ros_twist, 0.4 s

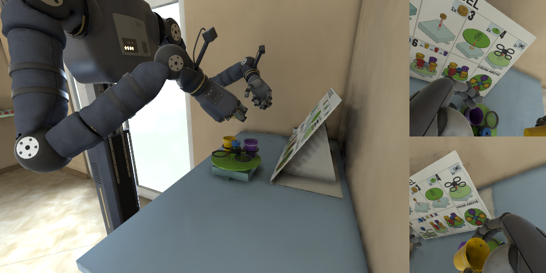R 436 34 238, -11 89 -44, 87 -13 -48, 40, tips 15 20 124, 24 75 125, 7 75 125, -10 43 56, -22 42 51. L 453 224 240, -10 -91 -41, -83 -16 54, 50, tips 15 -14 124, 24 -79 125, 7 -79 125, -10 -40 66, -21 -39 59. Base. Camera 634 -495 336, -46 83 -30, 88 47 -4

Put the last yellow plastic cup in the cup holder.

right_twist: {linear: {x: 0.014, y: 0.023, z: -0.028}, angular: {x: -0.62, y: -0.21, z: 0.21}}
right_gripper: {position: 0.025}
right_thumb: {thumb_x: 0.000, thumb_y: 0.003, thumb_z: 0.000}
right_index: {index_x: -0.002, index_y: -0.002, index_z: -0.001}
right_middle: {middle_x: -0.002, middle_y: -0.001, middle_z: 0.000}
right_ring: {ring_x: 0.000, ring_y: 0.000, ring_z: 0.000}
right_little: {little_x: 0.000, little_y: 0.000, little_z: 0.000}
left_twist: {linear: {x: 0.042, y: 0.161, z: -0.031}, angular: {x: 0.68, y: -0.14, z: -0.19}}
left_gripper: {position: 0.050}
left_thumb: {thumb_x: 0.000, thumb_y: 0.000, thumb_z: 0.000}
left_index: {index_x: 0.000, index_y: 0.000, index_z: 0.000}
left_middle: {middle_x: 0.000, middle_y: 0.000, middle_z: 0.000}
left_ring: {ring_x: 0.000, ring_y: 0.000, ring_z: 0.000}
left_little: {little_x: 0.000, little_y: 0.000, little_z: 0.000}
cmd_vel: {linear: {x: 0.000, y: 0.000}, angular: {z: 0.000}}
